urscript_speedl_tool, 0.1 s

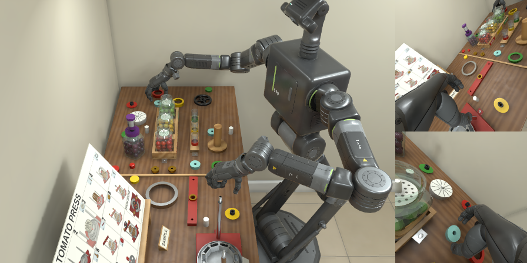R -195 1147 1684, -1 100 0, -99 0 -16, 54, tips 15 12 124, 24 81 125, 6 81 125, -10 40 66, -21 39 60. L 92 984 924, 0 100 0, 91 1 -42, 60, tips 15 -9 124, 24 -85 125, 6 -85 125, -10 -40 66, -21 -39 59. Base. Camera 1191, 0 63 78, 100 0 0

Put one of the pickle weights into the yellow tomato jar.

speedl(in_tool([0.006, 0.002, 0.061, 0.00, 0.00, 0.00]), a=5) # right
rq_move(111) # right
set_thumb([0.000, 0.000, 0.000]) # right
set_index([0.000, 0.000, 0.000]) # right
set_middle([0.000, 0.000, 0.000]) # right
set_ring([0.000, 0.000, 0.000]) # right
set_little([0.000, 0.000, 0.000]) # right
speedl(in_tool([0.000, 0.000, 0.000, 0.00, 0.00, 0.00]), a=5) # left
rq_move(95) # left
set_thumb([0.000, 0.000, 0.000]) # left
set_index([0.000, 0.000, 0.000]) # left
set_middle([0.000, 0.000, 0.000]) # left
set_ring([0.000, 0.000, 0.000]) # left
set_little([0.000, 0.000, 0.000]) # left
set_base([0.000, 0.000, 0.00])
